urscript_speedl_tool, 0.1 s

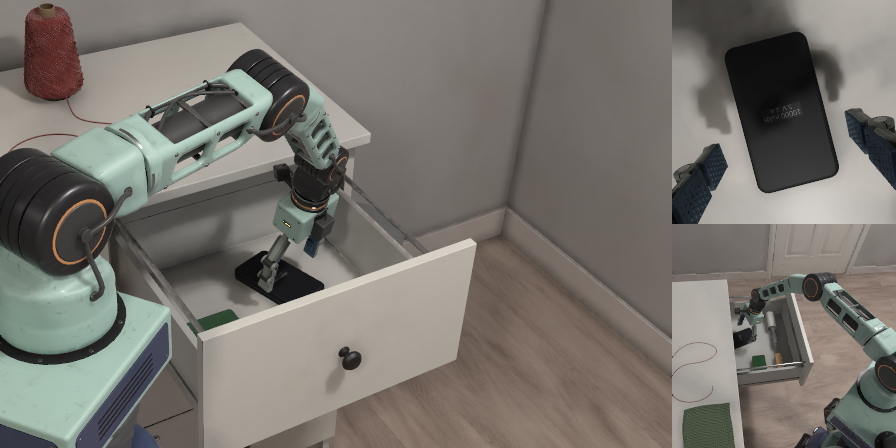R -7 1189 1493, -15 97 21, 63 -7 77, 109. Camera 1251, 4 59 81, 100 -6 0

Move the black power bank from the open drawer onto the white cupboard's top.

speedl(in_tool([0.023, 0.010, 0.046, 0.00, 0.00, 0.00]), a=5)
rq_move(53)
